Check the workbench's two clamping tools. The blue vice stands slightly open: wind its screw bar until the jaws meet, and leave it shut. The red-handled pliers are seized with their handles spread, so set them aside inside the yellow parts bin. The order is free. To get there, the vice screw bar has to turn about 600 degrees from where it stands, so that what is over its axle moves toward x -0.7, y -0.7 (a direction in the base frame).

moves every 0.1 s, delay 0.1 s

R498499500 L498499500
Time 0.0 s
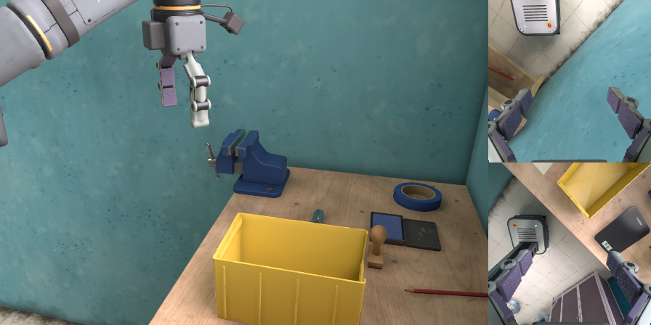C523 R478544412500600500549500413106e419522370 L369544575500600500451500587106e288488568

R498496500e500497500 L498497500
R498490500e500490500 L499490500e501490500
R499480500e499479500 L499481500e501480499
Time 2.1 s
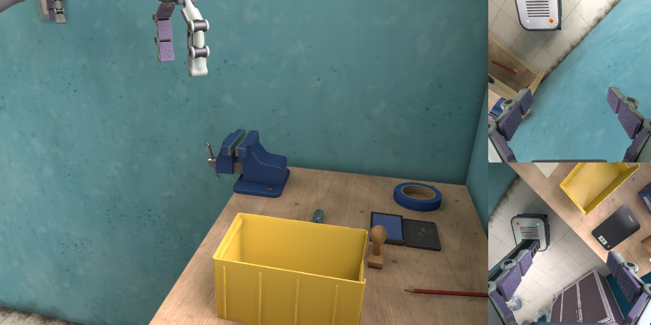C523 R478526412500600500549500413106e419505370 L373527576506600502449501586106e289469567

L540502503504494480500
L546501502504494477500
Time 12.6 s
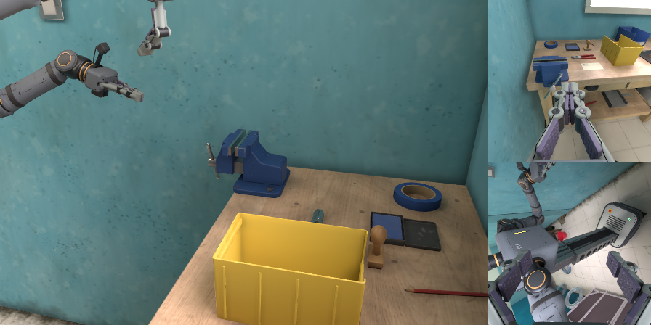C523 R454513441447566552547575453106e420504371 L429572545587527459459494409000e306587550

L533539510491501488500
L542548510491500484500
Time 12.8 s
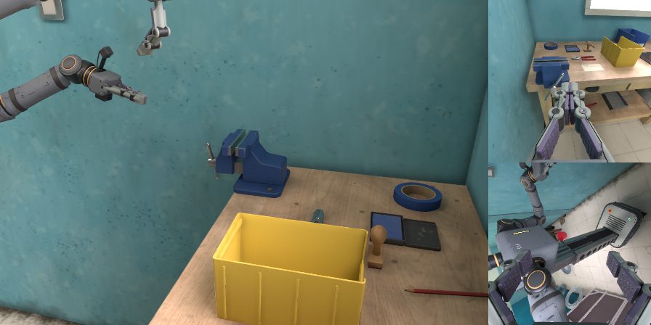C523 R454513441447567552547575453106e420504371 L433576547588523458458493409000e311590544

L548552508492498482500
L551554507494495481500
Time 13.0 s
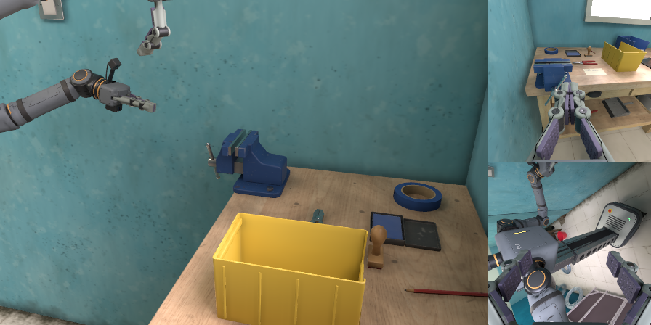C523 R454513441447567552547575453106e420504371 L439584548589513456457492410000e318592538

L553554505496493480500
L556552503497491478500
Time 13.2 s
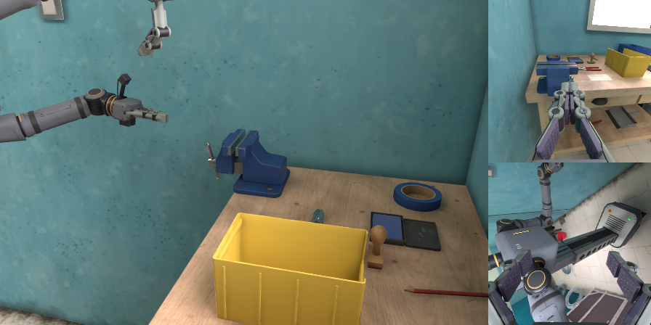C523 R454513441447567552547575453106e420504371 L448592549591502458458493410000e327593534

L557548501498489478500
L555536496498490481500
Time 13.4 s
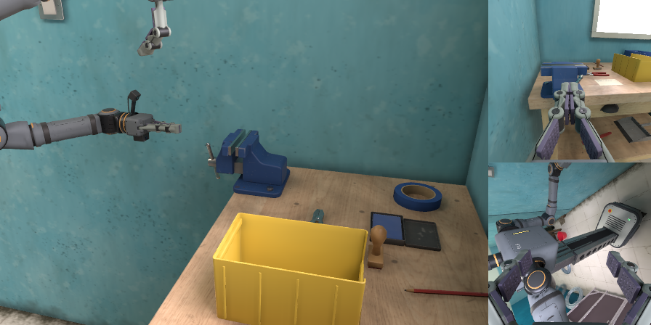C523 R454513441447567552547575453106e420504371 L454598550592493460460495408000e332593532

L550522492499492487500
L544509489499496493500
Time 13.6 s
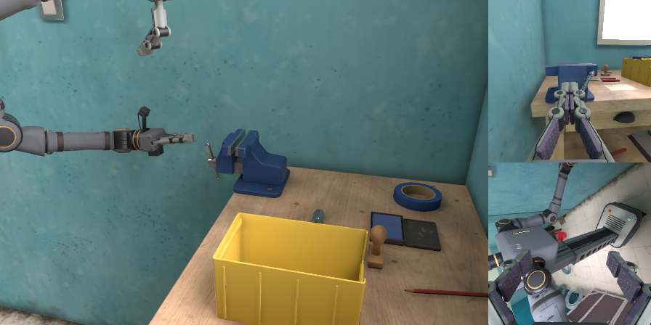C523 R454513441447567552547575453106e420504371 L465606549592479467466499406000e347591532

L536501487500499497500
L526497486500503498500
